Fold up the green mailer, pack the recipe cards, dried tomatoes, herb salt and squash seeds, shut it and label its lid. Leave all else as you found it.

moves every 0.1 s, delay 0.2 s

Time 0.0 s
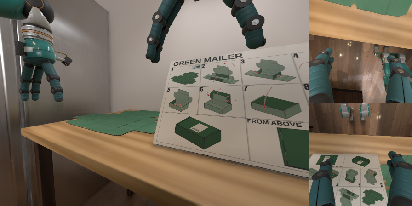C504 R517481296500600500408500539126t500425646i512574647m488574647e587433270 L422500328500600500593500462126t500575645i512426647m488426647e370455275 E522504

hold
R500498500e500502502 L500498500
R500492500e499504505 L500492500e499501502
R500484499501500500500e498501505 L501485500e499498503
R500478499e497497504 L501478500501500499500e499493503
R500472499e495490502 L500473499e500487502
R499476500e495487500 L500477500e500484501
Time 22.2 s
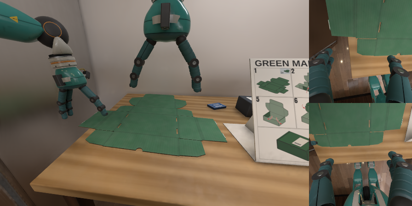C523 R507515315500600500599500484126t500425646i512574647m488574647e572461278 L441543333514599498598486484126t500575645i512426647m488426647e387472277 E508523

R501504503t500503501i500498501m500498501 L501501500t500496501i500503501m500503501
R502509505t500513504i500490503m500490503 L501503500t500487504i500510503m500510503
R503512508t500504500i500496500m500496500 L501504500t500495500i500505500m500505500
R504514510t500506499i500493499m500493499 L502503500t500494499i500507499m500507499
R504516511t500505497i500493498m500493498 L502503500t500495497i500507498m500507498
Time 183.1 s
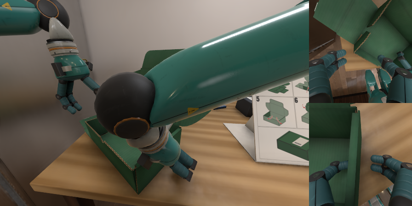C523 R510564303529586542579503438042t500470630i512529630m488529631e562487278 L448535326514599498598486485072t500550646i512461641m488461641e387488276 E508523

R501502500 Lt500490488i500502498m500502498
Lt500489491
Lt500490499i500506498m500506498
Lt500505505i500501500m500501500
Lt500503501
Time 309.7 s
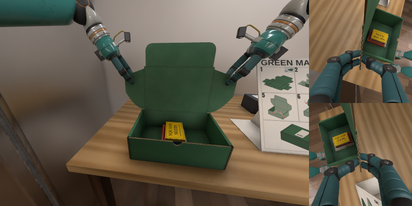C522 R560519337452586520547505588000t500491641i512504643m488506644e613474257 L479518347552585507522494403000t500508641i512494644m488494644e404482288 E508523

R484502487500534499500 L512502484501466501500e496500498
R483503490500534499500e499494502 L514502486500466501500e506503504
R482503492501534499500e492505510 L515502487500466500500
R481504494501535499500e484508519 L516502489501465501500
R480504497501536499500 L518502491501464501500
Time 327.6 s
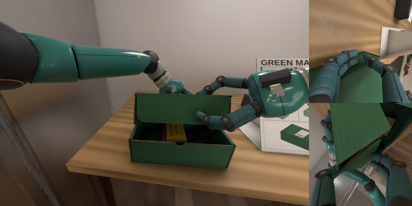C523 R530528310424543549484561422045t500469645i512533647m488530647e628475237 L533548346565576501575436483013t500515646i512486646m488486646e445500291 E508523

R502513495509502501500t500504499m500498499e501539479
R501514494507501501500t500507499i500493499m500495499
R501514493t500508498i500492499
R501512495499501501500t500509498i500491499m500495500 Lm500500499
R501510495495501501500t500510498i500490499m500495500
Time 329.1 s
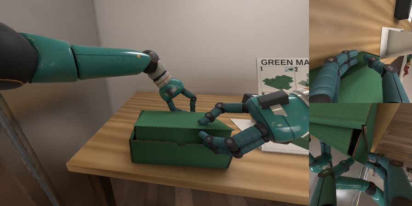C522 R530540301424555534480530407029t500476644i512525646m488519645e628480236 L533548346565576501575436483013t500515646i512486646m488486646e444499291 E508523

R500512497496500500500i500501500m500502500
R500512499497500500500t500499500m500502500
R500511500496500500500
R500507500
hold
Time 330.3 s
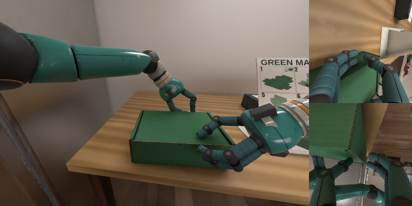C522 R530547300423558526481517403034t500473644i512527646m488522645e627486237 L533548346565576501575436483013t500515646i512486646m488486646e444500291 E508523

R513460492t500499501 L494461518507502501500t500509500i500491500m500491500
R524459489t500508499i500493499m500495500 L492458510515505502500t500509500i500491500m500491500
R526465489t500504500i500495500m500498500 L486462506525508504500
R521473492i500495500m500498500 L479470506534511506500
R512485495t500506499i500494499m500494499 L469478507538513506500
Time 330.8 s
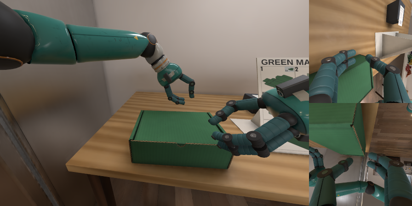C523 R536533296423558526480517403033t500474645i512526647m488523646e631476230 L530533352564577507575440474027t500523646i512479646m488479646e442492294 E508523

R505494499t500499501i500500501m500501501 L459482509539514506500e445500490
R500499500t500499501i500500501 L451485511539513506500
Ri500502501m500503501 L444486512540513506500
L440491512539514507500
L438493514538514507500
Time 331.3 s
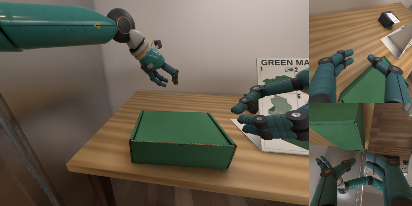C523 R542525294423558525481517403024t500479645i512521647m488520646e634471224 L511520358561565545568485429034t500526646i512475646m488475646e414489290 E508523

L441495514535512506500
L448498513531511505500
L452499513530510505500
L451499514532510505500e485471492
L449500514533511505500
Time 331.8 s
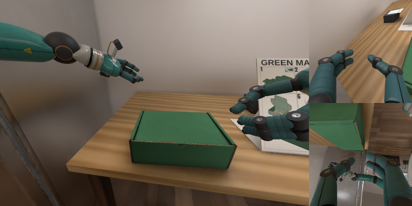C522 R542525294423558525481517403026t500478646i512521647m488521647e634471224 L480516365568535564548546425034t500526646i512475646m488475646e387486276 E508523

L457502510530511505500
L467502507525509504500
L482502504515506502500
L495500501
hold
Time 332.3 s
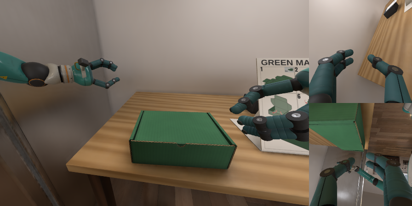C523 R542525294423558525481516403026t500478646i512521647m488521647e634471224 L455516372578505562530585456034t500526646i512475646m488475646e383480274 E508523

hold
hold
B502499495
B505497486
B509495474
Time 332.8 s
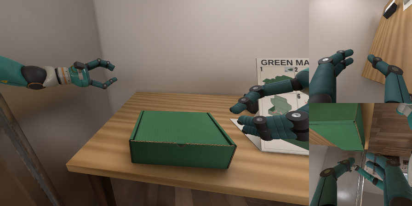C523 R542525294423558525481517403026t500478646i512521647m488521647e634471224 L454516372579503561529587459034t500526646i512475646m488475646e384481274 E508523

B514493463
B517491454
B520489446
B523487437
B525486431
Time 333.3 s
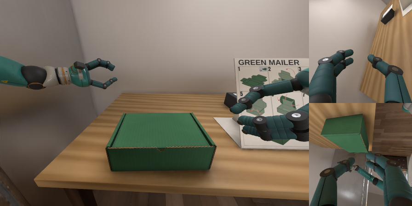C523 R542525294423558525481517403026t500478646i512521647m488521647e634471224 L454516372579503561529586459034t500526646i512475646m488475646e384481274 E508523

B526485427
B527484424
B528483422
B528483421
B527484424
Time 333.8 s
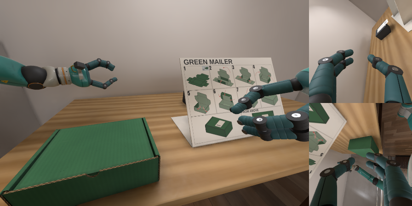C523 R542525294423558525481517403026t500478646i512521647m488521647e634471224 L454516372579503561529586459034t500526646i512475646m488475646e384481274 E508523

B526485427
B524487433
B522488438
B519489447
B516491455
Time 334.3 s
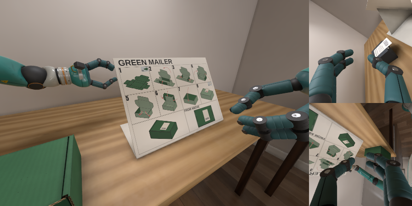C523 R542525294423558525481517403026t500478646i512521647m488521647e634471224 L454516372579503561529586459034t500526646i512475646m488475646e384481274 E508523

B513493466
B509495475
B505498486
L499500499
hold
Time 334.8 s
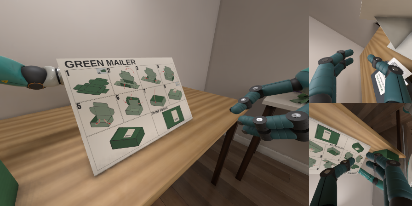C523 R542525294423558525481516403026t500478646i512521647m488521647e634471224 L454516372579503561529586459034t500526646i512475646m488475646e384481274 E508523

hold
hold
hold
L492506490
L483514480500499500500
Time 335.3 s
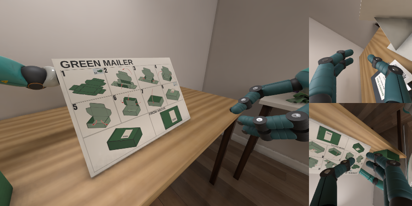C522 R542525294423558525481516403026t500478646i512521647m488521647e634471224 L454516372579503561529586459034t500526646i512475646m488475646e384481274 E508523

L481521477
L486526479500499500500
L491532483
L495535487500499500500
L499536492
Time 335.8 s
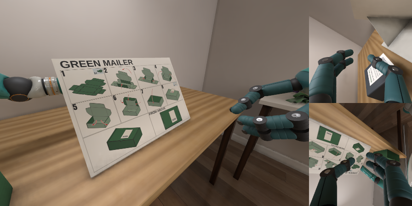C522 R542525294423558525481517403026t500478646i512521647m488521647e634471224 L447524363578503562529586459034t500526646i512475646m488475646e378484268 E508523

L502534495
L505530498500499500500
L505523501
L503512502
hold
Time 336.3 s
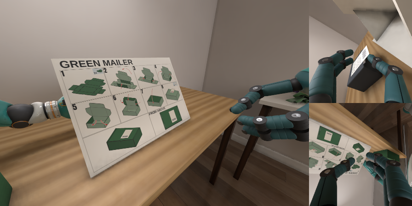C523 R542525294423558525481516403026t500478646i512521647m488521647e634471224 L447543359577503563530587460034t500526646i512475646m488475646e381496267 E508523

L500500500
hold
hold
L500500500
hold
L499500500
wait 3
L506501507
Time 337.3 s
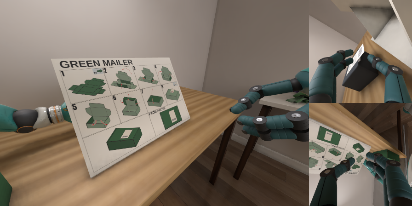C523 R542525294423558525481516403026t500478646i512521647m488521647e634471224 L447546359577503564530587460034t500526646i512475646m488475646e382498267 E508523

L512501513
L514501513
L511500510
L508499507
L506499506
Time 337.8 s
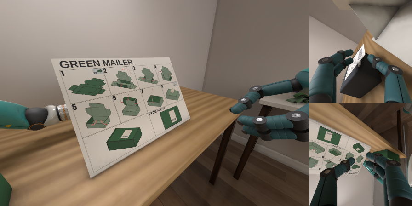C523 R542525294423558525481516403026t500478646i512521647m488521647e634471224 L452546364577503563530587460034t500526646i512475646m488475646e386500270 E508523

L504500503
hold
hold
L499500500
Lt500495500i500505500m500505500
hold
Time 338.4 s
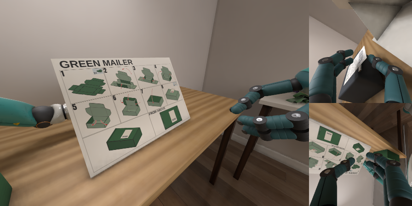C523 R542525294423558525481516403026t500478646i512521647m488521647e634471224 L454546366577503564530587460034t500526646i512475646m488475646e389501272 E508523

Lt500495500
Lt500495500i500505500m500505500
Lt500495500i500504500m500505500
Lt500495500i500504500
Lt500495500i500505500m500505500
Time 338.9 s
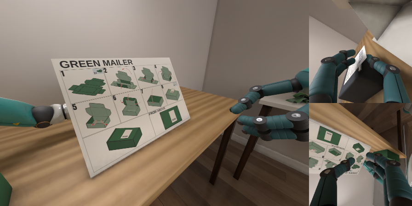C523 R542525294423558525481516403026t500478646i512521647m488521647e634471224 L454546366577503564530587460022t500520646i512481646m488481646e389501272 E508523

Lt500495500m500505500
Lt500495500i500505500m500505500
Lt500495500i500505500m500505500
Lt500495500i500505500m500505500
Lt500495500i500505500m500505500
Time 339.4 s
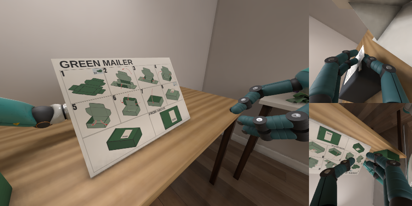C523 R542525294423558525481516403026t500478646i512521647m488521647e634471224 L454546366577503564530587460008t500512646i512487646m488488647e389501272 E508523

Lt500495500i500505500m500501500
Lt500500499i500505500
Lt500498499i500501500m500504499
Lt500495497i500503498m500508497
Lt500490496i500505497m500511496
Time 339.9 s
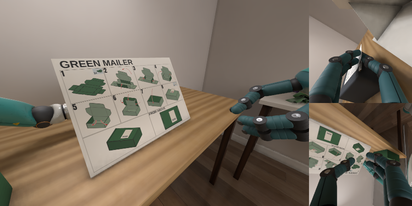C522 R542525294423558525481516403026t500478646i512521647m488521647e634471224 L454546366577503564530587460000t500508646i512494647m488489647e389501272 E508523

Lt500489495
Li500506497
Lm500511496
L500496499t500491496
L500487498m500511495
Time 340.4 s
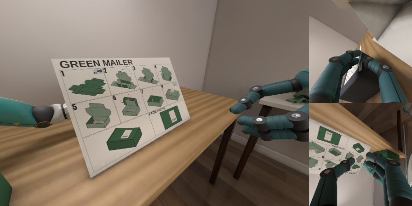C522 R542525294423558525481516403026t500478646i512521647m488521647e634471224 L454546366577503564530587460000t500506645i512494646m488490647e389501272 E508523

L501479497m500510496
L500476497i500507497m500509496
L499477498m500508497
L499478499
L499484499t500495498i500505498m500505498
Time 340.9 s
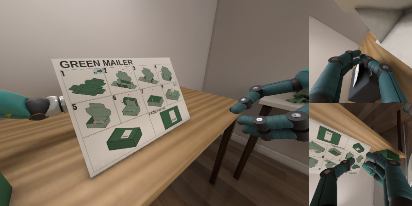C522 R542525294423558525481517403026t500478646i512521647m488521647e634471224 L454537365577503564530587460000t500506645i512493646m488492646e385496271 E508523

L499492499
hold
hold
hold
L497487498
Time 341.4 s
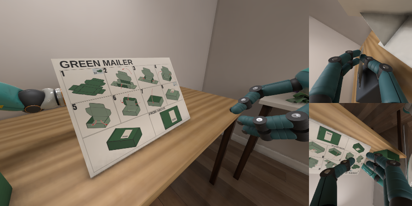C523 R542525294423558525481516403026t500478646i512521647m488521647e634471224 L454532364577503564530587460000t500506645i512493646m488492647e382491270 E508523

L493474497
L491470496
L493475496
L496485498
hold
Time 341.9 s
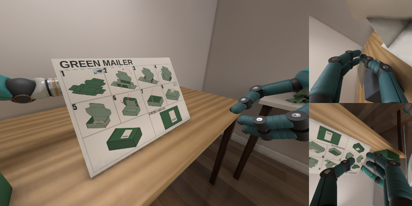C522 R542525294423558525481517403026t500478646i512521647m488521647e634471224 L451522363577503564530587460000t500506645i512493646m488492647e378486267 E508523

hold
hold
B500500501
B498501506
B495502515
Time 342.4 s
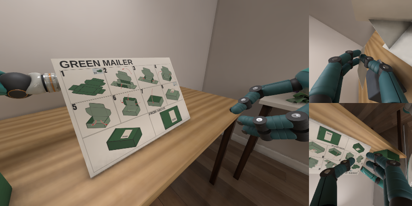C523 R542525294423558525481516403026t500478646i512521647m488521647e634471224 L450519363577503564530586460000t500506645i512493646m488492647e377483266 E508523

B491502526
L499499499 B488503538
B485504548
B483505555
B481506562
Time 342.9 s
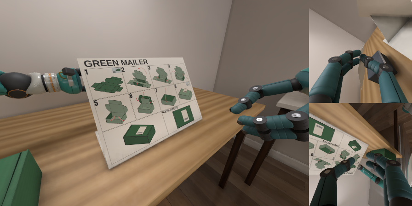C523 R542525294423558525481516403026t500478646i512521647m488521647e635471222 L450519363577503564530587460000t500506645i512493646m488492647e378483269 E508523

B478506569
B477506573
B476506577
B475506578
B475506578
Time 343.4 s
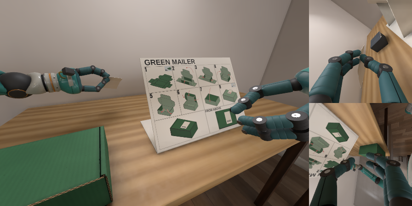C522 R542525294423558525481516403026t500478646i512521647m488521647e635471221 L450519363577503564530587460000t500506645i512493646m488492647e379483271 E508523

B476506576
B478506572
B479505567
B481505561
B484504552
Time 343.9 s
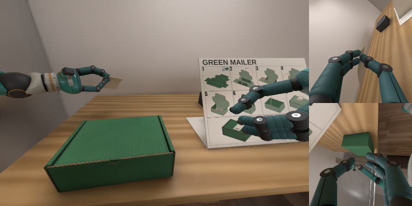C522 R542525294423558525481516403026t500478646i512521647m488521647e635471221 L450519363577503564530587460000t500506645i512493646m488492647e379483271 E508523

B487504543
B489503534
B492502524
B496501512
hold
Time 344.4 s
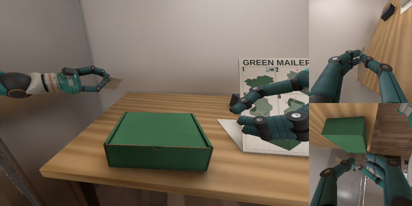C523 R542525294423558525481516403026t500478646i512521647m488521647e634471223 L450519363577503563530586460000t500506645i512493646m488492647e378483268 E508523

hold
hold
hold
hold
R494494513503493495500t500503499i500497499m500498499 L510501487500503500500
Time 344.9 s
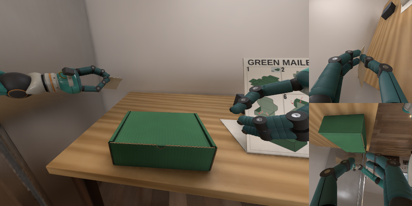C523 R542525294423558525481516403026t500478646i512521647m488521647e634471224 L450519363577503564530586460000t500506645i512493646m488492647e377483266 E508523

R489489526505484490500t500509497i500492498m500493498 L522502475500506500500
R485488531508476485500t500504499i500497499m500497499 L528502468500511500500
R484489531510471481500t500509497i500492498m500492498 L531502464501515500500
R484490529511468480500t500497502i500502501m500502501 L533500462501517500500t500494497i500506497
R484492527511468479500 L535500461501518500500
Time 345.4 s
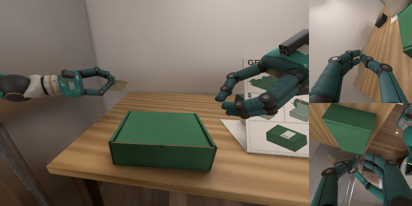C523 R538521304429569511511526404016t500484644i512516646m488517645e628472237 L460520351584503554524587457000t500506645i512493646m488492647e376483265 E508523

R484494525511468479500 L536499464501519500500
R483495524511468479500 L537500465501519500500
R483497522512468479500 L539500466501520500500
R483498520512468480500 L539501468501520500500e523492524
R484498518511468480500 L540503472501520501500e530489529
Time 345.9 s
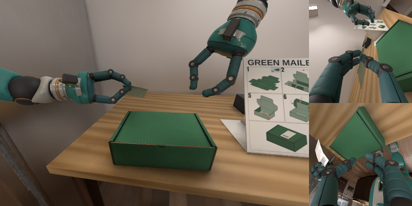C523 R529518318461591492574526438020t500481646i512518647m488518646e604467265 L481520330597502522509588453000t500506645i512494646m488492647e379481269 E508523

R484499517511470480500 L539504478501518501500e535490529
R484500517509476484500 L534505483500512500500e530494523
R485499515507483489500 L526504489500505500500e519499513
R491500508504491494500 L515504493
hold
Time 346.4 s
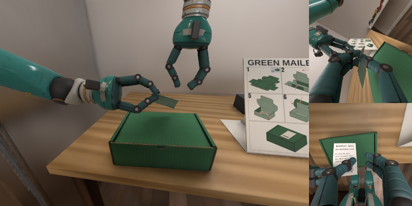C523 R522518328497600498599503489020t500481646i512518647m488518646e579459277 L501522317600502493495588453000t500506645i512494646m488492647e394478283 E508523

hold
hold
hold
hold
L500500501
hold
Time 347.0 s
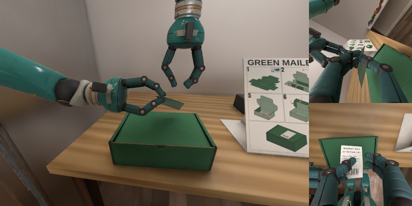C523 R520517329500600500600500494020t500481646i512518647m488518646e574459278 L503522316600502493494588453000t500506645i512494646m488492647e396478284 E508523

hold
hold
R492513502 L500508501
R484527505 L500517502
R481535505 L500522501
R483534504 L500520500
